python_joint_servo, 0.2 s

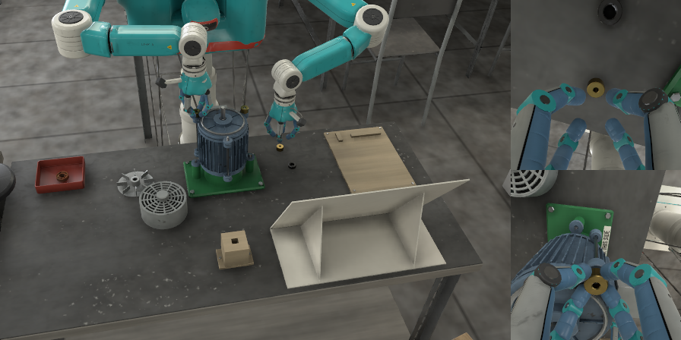R joints 85 31 -72 96 89 -91 -61, 425 -49 220, 0 0 -100, -79 62 0, 17, tips 0 -15 123, 15 0 123, 0 16 123, -16 0 123. L joints 61 54 -80 116 -111 76 53, 369 210 61, 0 -1 -100, 92 -39 0, 31, tips 0 22 123, 22 0 123, 0 -23 123, -22 0 123. Torso joints 465. Base. Camera 1606 -150 1118, -71 16 -69, 19 98 4
right.servo_j([1.485, 0.546, -1.249, 1.682, 1.550, -1.582, -1.056])
right.gripper.move(0.017)
right.move_thumb(0.000, -0.015, 0.123)
right.move_index(0.015, 0.000, 0.123)
right.move_middle(0.000, 0.016, 0.123)
right.move_ring(-0.016, 0.000, 0.123)
left.servo_j([1.057, 0.940, -1.392, 2.017, -1.937, 1.318, 0.928])
left.gripper.move(0.031)
left.move_thumb(0.000, 0.022, 0.123)
left.move_index(0.022, 0.000, 0.123)
left.move_middle(0.000, -0.023, 0.123)
left.move_ring(-0.022, 0.000, 0.123)
torso.move(0.465)
base.move(0.000, 0.000, 0.000)

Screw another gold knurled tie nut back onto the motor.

right.servo_j([1.481, 0.543, -1.244, 1.678, 1.547, -1.584, -0.588])
right.gripper.move(0.003)
right.move_thumb(0.000, -0.006, 0.119)
right.move_index(0.003, 0.000, 0.117)
right.move_middle(-0.001, 0.004, 0.117)
right.move_ring(-0.004, 0.000, 0.117)
left.servo_j([1.057, 0.941, -1.392, 2.016, -1.937, 1.317, 0.927])
left.move_middle(0.000, -0.023, 0.124)
left.move_ring(-0.023, 0.000, 0.123)
